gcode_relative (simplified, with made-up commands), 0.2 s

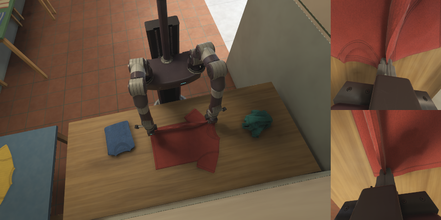R 400 -220 840, 0 1 -100, 100 -1 0, 4. L 409 211 842, 0 0 -100, -100 0 0, 4. Base. Camera 845 -120 2073, -44 2 -90, 20 98 -7

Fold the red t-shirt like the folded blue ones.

T1 G91 G1 X-0.1 Y0.5 Z23.5 A0.0 B0.0 C0.0 S3.7
T2 G91 G1 X-0.1 Y0.2 Z22.5 A0.0 B0.0 C0.0 S3.1
